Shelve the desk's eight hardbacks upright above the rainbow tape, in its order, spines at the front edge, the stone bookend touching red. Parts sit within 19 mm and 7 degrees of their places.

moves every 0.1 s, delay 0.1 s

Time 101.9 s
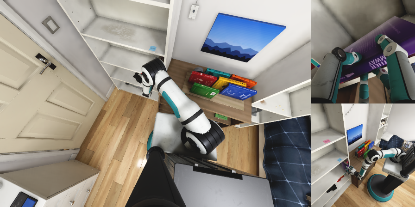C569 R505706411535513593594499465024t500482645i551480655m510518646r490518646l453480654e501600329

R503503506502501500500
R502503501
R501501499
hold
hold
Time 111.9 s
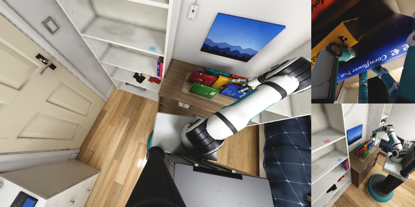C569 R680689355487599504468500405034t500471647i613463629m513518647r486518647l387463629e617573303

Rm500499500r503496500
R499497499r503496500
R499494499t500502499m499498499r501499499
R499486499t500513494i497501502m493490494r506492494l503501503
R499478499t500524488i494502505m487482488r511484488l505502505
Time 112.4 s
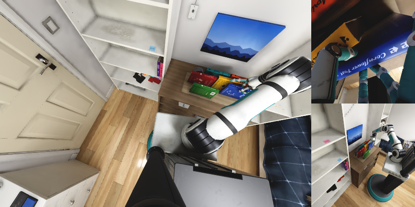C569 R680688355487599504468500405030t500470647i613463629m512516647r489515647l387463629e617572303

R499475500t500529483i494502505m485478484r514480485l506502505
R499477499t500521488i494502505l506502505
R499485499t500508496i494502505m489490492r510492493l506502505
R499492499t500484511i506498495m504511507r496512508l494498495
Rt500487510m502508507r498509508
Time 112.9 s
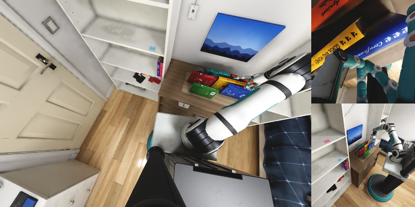C569 R680678355487599504468500405000t500491638i604466636m506502641r494502640l395466636e614567301

Rt500493507m500505505r500506506
Rt500504502m498500502l497499497
Rt500509500m497496500r503496500
Rt500510500i501500499m496496500r504496500
Rm495494502r504495501
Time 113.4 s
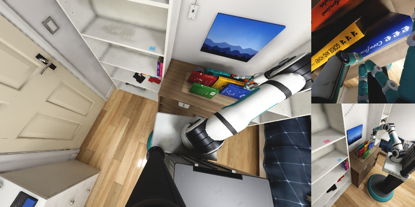C569 R680678355487599504468500405007t500487647i612463630m507508647r493508647l389464631e614567301

Rt500500499m497497502r503497502l498499498
R496497501t500494499m504508499r498505498
R493496502t500491500m504509497r496508497
R492496503t500490500m506512496r494511499
R492496503t500489500m509514499r493511499
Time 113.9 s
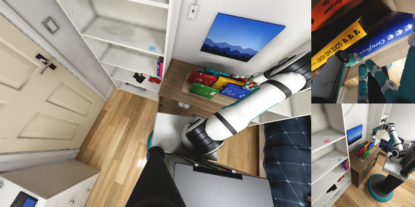C569 R678677356487599504468500405013t500484646i613463629m508511648r492511647l387463629e613566301

R492496503t500489500m508511499r493511500
R492497504500501500500t500492500r494508499
R492497504
R492496503r498502500
R492496503
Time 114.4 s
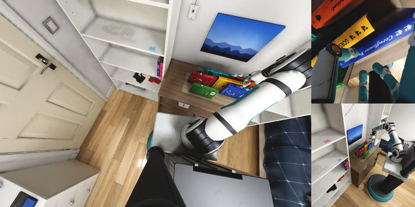C569 R674676358487599504467500406041t500471646i613463629m517523647r483523646l387463629e611564302

R493496503
R495497501
hold
hold
hold
R499509499
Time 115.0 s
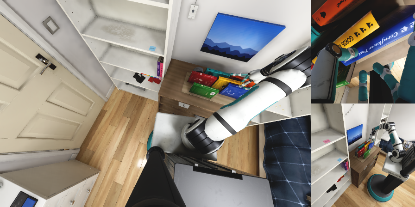C569 R672675359487599504467500406042t500471646i613463629m517523647r483523647l387463629e610563302

R500518499
R502521498
R505517497
R507513495
R509510495
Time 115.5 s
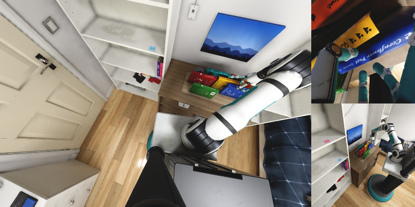C569 R673683359487599504467500406042t500471646i613463629m517523647r483523647l387463629e612567304

R509508495
R507509495
R506508495t500498501
R506506495
R503503496
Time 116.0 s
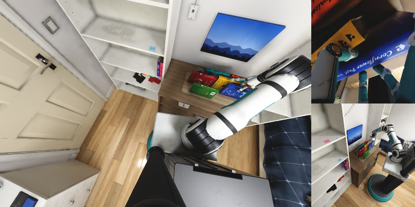C569 R678689357487599504467500406042t500471646i613463629m517523647r483523647l387463629e616572304

Rt500499501
hold
hold
R500499499t500501500m499498500r501499500
Rm497496500r503496500
R500499499t500501499m497496500
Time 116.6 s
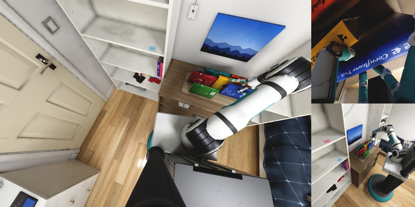C569 R679690356487599504467500406042t500470647i613463629m517523647r483523647l387463629e617573303

Rt500501499m497495500r503496500
Rm497495500r503496500
Rm497495500r503496500
Rm498497500r503496500
Rm500500499r503496500
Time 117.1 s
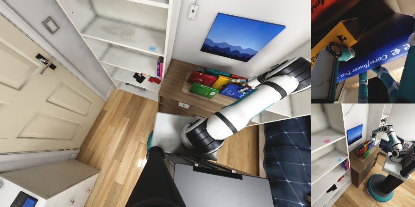C569 R680690356487599504467500406033t500470647i613463629m513517647r487518647l387463629e617573303

Rm498498499r501499500
R499498499t500512495i497501503m492490494r506492495l502501501
R499497499t500523488i495502504m487482488r511484488l504501504
R499494499t500530482i494502505m485478484r515479483l507502506
R499484500i494502505m487478484r513480484l507502505
R499475500i494502505r511480485l506502505
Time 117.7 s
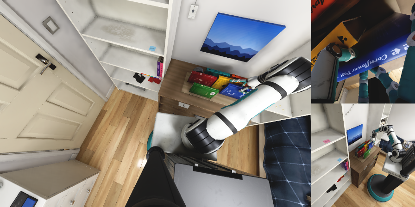C569 R679689356487599504467499406026t500472646i608465633m509515646r491515646l392465634e617573303

R499473499i494502504l506502504
R499474499i494502504m489478485r510479486l506502504
R499481499i494502504
R500489500i493502504m489477485l505502503
R499496499i493502504l505502503
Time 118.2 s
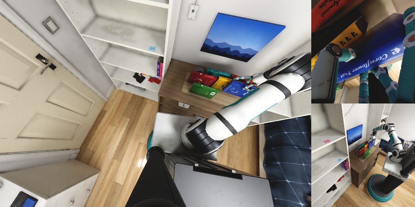C569 R679678356487599504467500406025t500472646i600468639m509515646r491515645l401468640e614567302

Ri493502504m490477484r509479485l505502503
hold
Ri495502503l503501502
Ri499501500l501501500
Ri495503502l503501501
R499497499501500500500
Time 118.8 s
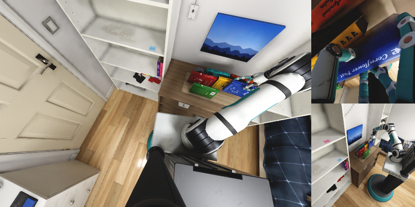C569 R679678356487599504467500406025t500472646i592469643m509515646r491515645l406469643e614567301

Ri497502501l502501501
Ri500501500l500502500
Ri501501500
Ri502501499
Rr509478486l500501500
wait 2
R496485499
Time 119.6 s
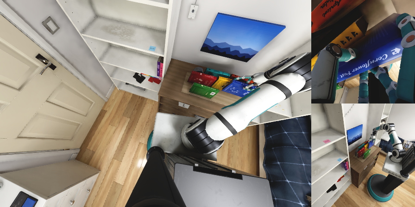C569 R679678356487599505467500406025t500472646i591470643m509515646r491515646l406469642e614567301

R491473497501499499500
R480464495502498497500
R468463493503498496500
R460466494505497495500
R456472495506496495500
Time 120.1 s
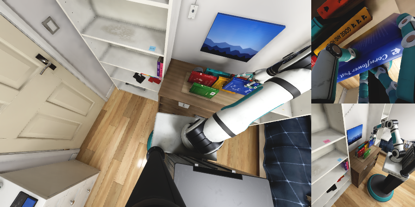C569 R670664354491599508469505405025t500472646i591470643m509515646r491515646l406469642e605554297

R453476498507495494500
R451476503508495492500
R449476508510495491500
R449478513512494491500
R450481518513493490500
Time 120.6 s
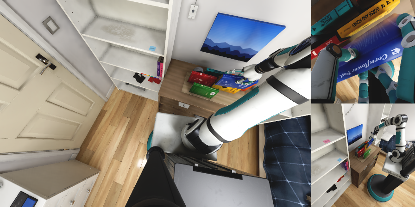C569 R645652356504597523480523405025t500472646i591470643m509515646r491515646l406469642e583534286

R452484523513494489500
R453488525513494488500
R455491525513494488500
R456495524513494489500
R457497523512494489500
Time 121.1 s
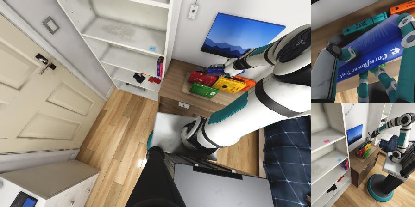C569 R620647370520587546498547412025t500472646i592470643m509515646r491515646l406469642e566527277

R456500522511494489500
R455502520511494488500
R454505517509494488500
R453506515507494488500i499501500
R452510511506493487500i498502501
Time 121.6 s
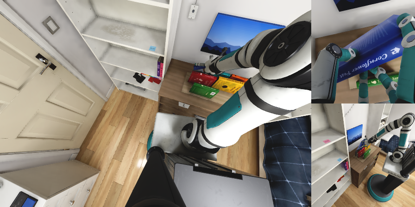C569 R597649381531572562519559422025t500472646i592470643m508515646r491515646l406469642e559526278

R451514507506492487500i497502501
R450516503505492487500
R449517499504492486500
R449519494504492486500i500501500
R450520492504492486500
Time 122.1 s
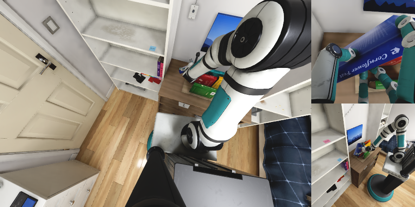C569 R570658384538559572544557430025t500472646i589471643m508515646r491514646l406468642e551530291

R451520489503492486500
R451519486503491486500
R451519483503490487500
R452518482504490487500
R452518482504490487500
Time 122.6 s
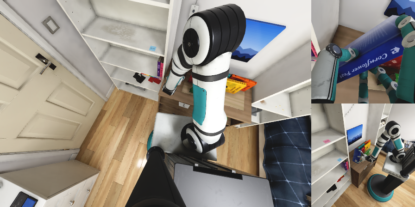C569 R544669377538546580567546442025t500472646i589471643m508515646r491514646l406468642e532540305

R452518482504489487500
R452518482504489486500
R453519484504488486500
R453520489503487486500
R453521496502487487500
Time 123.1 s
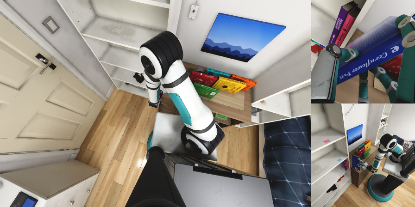C569 R518680369530532590587528460025t500472646i589471643m508515646r491514645l406468642e506556308

R455522506502487487500
R457523515501487487500
R461522522501487487500
R466519525500488489500
R476514521500491492500
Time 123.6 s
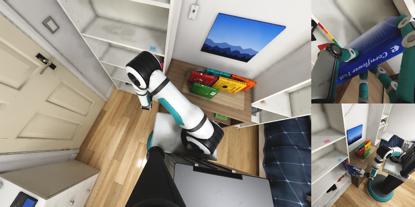C569 R494692376516526595598506482025t500472646i589471643m508515646r491514645l406468642e492573309

R485508514501494495500
R494502506501496497500
R499498501
hold
hold
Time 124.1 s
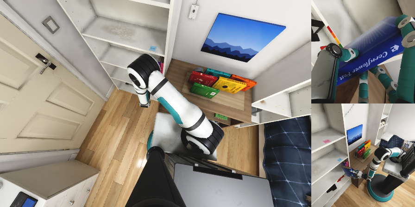C569 R488696382510526596600498490025t500472646i589471643m508515646r491514645l406468642e492579313

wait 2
R502497498
R503497498502500500500
hold
R501498499
hold
R501498500502501500500
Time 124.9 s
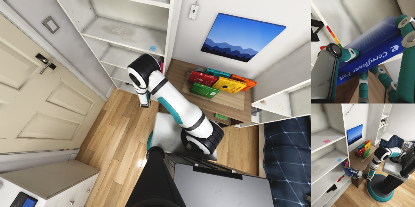C569 R488696381510525596600498490025t500472646i589471643m508515646r491514645l406468642e492579313

R504500508503502500500
R507503518505504500500
R511505528507506499500
R513507534508507499500
R515507537509508499500
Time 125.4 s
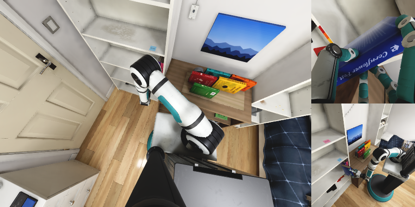C569 R491698389515520597599498485025t500472646i589471643m508515646r491514645l406468642e493584317

R514507537509508499500
R513506532508507499500
R511504526506505499500
R510503522504504499500
R508502521504503499500
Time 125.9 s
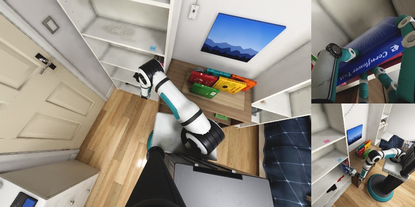C569 R498702407529508595596499471025t500472646i589471643m508515646r491514645l406468642e498599326

R508502519503503499500
R507502516503502500500
R505502509
R503504503
R501504500
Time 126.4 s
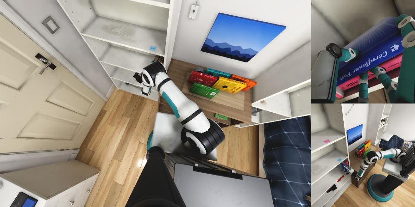C569 R502705417533505594594499467025t500472646i589471643m508515646r491514645l406468642e501605329

R501504499
hold
hold
hold
R501499499499500500500t500517492i500501500m494487492r505487493l500501500
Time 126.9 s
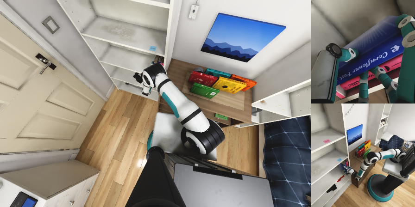C569 R502707417533504594594500467025t500472646i590470643m508515646r491515645l406468642e502608330

R500499498t500502499i500501500m499499499r501499499l500501500
Rt500499500i499500500m501500500r499500500l499500500
Ri500500501m501500500r499500500l499500500
R501499499t500499500i501500500l501500500
R501499498i500501500m501500500r499500500l501500500
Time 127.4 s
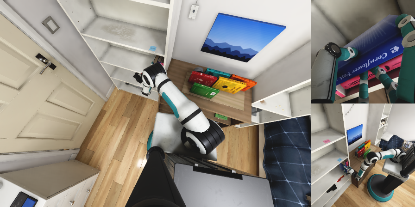C569 R502707417533505594594499467029t500470646i590470643m509517646r490516646l405468642e501608330

R499498493499500500500t500495500i509498496m506505500r495506500l493498496
R496498487498499501500t500491500i514496493m512512500r490512500l489498494
R493499479497498502500t500493500i519495489m510510500r491510500l489498493
R490501475495498502500t500498500i510497493m505506500r495506500l489497492
R486506484495498502500i508498494l491498493
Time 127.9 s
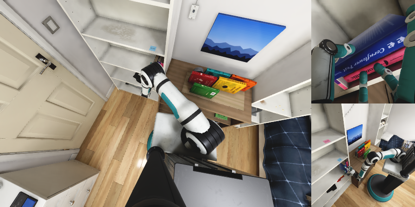C569 R499707410531509595595499469052t500462646i606465635m519526646r481526646l395466636e499605328

R483512498496498502500t500503500i505498496l494498495
R482515507496498502500t500503500
R484514509496499501500t500503500
R492508512498499501500t500503500l499500499
R501502514
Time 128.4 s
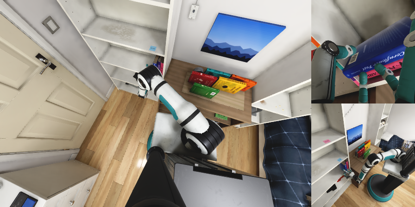C569 R490714411528517595596500472051t500466646i613463629m519527646r481527646l388463630e496607325

R507499516
R507499517
R507499516m502502502r500500501l498499498
R506498513m502503502
R504498507
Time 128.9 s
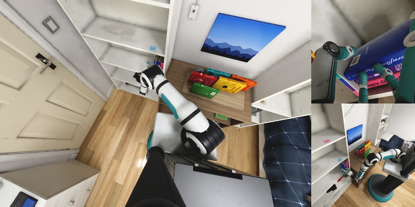C569 R493714420527517595596500472048t500467646i612463630m518524645r481527647l388464630e499610328

Rr500499500l499500499
Rm503504502
Rm503504502
Rm503504502
hold
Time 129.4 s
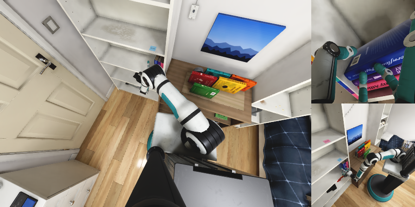C569 R493714421527517595596500472049t500467646i612463630m519526647r480527647l389464631e500610329

Rl498499498
Rm503503501
hold
hold
R500498488499501501500
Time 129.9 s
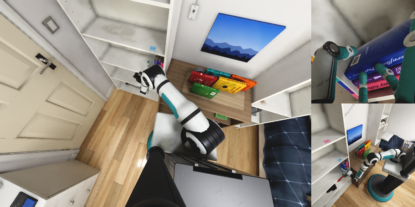C569 R493714421527517595596500472051t500467646i612463630m520528647r480527647l387463629e500610329

R501496475499501503500m501501500
R509490463499503507500m499499499
R520485458498506511500m498498499
R530482459498507513500
R536481462497508514500
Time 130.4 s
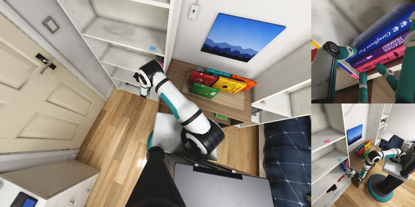C569 R499710405530523592594511467051t500467646i612463630m520528647r480527647l387463629e498599326

R540480466496508515500m499499500
R541480469495509516500
R544481476494509516500
R545481484494509516500
R546482491493509516500
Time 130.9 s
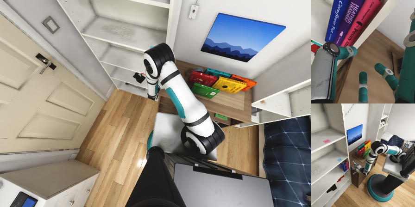C569 R520701389534540585582532452050t500467646i612463630m519527647r480527647l387463629e505577324

R546482496493508516500
R547482499493508515500
R547482501492508515500
R547483502492508515500
R547483502492508516500
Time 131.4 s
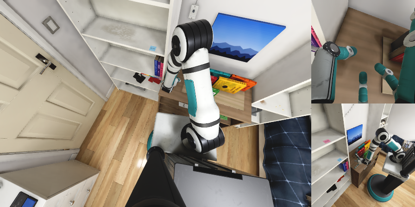C569 R544693388531561573562546436050t500467646i612463630m519527647r480527647l387463629e529556323

R546483502492508516500
R546482503493508515500
R545482503493508514500
R543483503493507514500
R542484503492507513500
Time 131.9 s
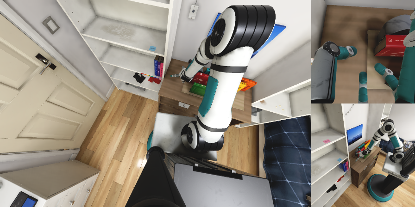C569 R568684390521578559538550422050t500467646i612463630m519527647r480527647l387463629e552543313

R542485503492508512500
R541486504492509511500
R541487505491509511500
R542490506491509510500
R544493506490510509500
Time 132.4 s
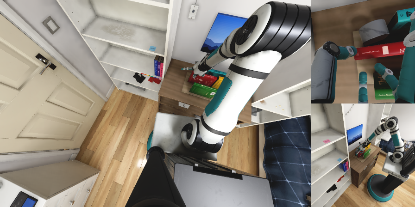C569 R589677393510589544514543411050t500467646i612463630m519527647r480527647l387463629e565539307

R544495507489511509500
R543497509489511508500
R543499511489511507500
R543500511488511507500
R541501510489511507500
